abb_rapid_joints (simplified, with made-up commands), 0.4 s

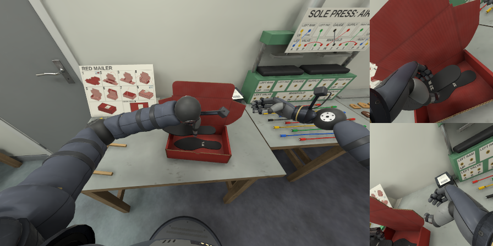R joints 41 68 -39 98 109 -33 38, 596 -265 193, 14 90 -42, 99 -16 -3, 32, tips 15 24 124, 21 70 126, 4 70 126, -13 71 122, -27 73 109. L joints 68 19 -68 115 39 -104 81, 493 -2 133, -1 -8 -100, -100 -2 1, 42, tips 15 -18 124, 20 -74 125, 4 -75 125, -13 -79 122, -27 -72 109. Torso joints 632. Base. Head 6 46. Camera 131 8 544, 69 7 -72, 10 -99 0
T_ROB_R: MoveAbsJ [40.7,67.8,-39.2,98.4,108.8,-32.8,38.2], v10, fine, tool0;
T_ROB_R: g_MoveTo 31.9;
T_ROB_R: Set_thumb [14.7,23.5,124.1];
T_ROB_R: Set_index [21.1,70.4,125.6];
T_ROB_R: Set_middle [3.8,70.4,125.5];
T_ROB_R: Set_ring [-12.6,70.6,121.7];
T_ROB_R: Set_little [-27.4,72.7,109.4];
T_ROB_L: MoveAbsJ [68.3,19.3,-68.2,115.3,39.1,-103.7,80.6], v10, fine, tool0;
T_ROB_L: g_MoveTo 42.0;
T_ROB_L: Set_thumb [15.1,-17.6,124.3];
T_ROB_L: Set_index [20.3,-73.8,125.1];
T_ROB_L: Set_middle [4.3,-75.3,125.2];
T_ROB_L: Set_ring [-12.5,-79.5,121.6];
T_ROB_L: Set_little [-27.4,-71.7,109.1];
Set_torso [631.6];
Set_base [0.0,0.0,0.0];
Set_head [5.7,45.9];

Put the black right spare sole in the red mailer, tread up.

T_ROB_R: MoveAbsJ [40.8,67.8,-39.4,98.6,108.5,-32.7,38.4], v10, fine, tool0;
T_ROB_R: g_MoveTo 31.5;
T_ROB_R: Set_thumb [14.8,23.4,124.1];
T_ROB_R: Set_middle [3.8,70.5,125.5];
T_ROB_R: Set_ring [-12.6,70.7,121.7];
T_ROB_R: Set_little [-27.4,72.9,109.4];
T_ROB_L: MoveAbsJ [74.5,7.3,-75.2,102.1,38.7,-107.9,95.0], v150, fine, tool0;
T_ROB_L: g_MoveTo 27.0;
T_ROB_L: Set_thumb [15.9,-44.8,117.1];
T_ROB_L: Set_index [20.2,-59.8,122.1];
T_ROB_L: Set_middle [4.7,-65.9,122.9];
T_ROB_L: Set_ring [-12.0,-74.5,120.9];
T_ROB_L: Set_little [-27.4,-71.5,109.1];
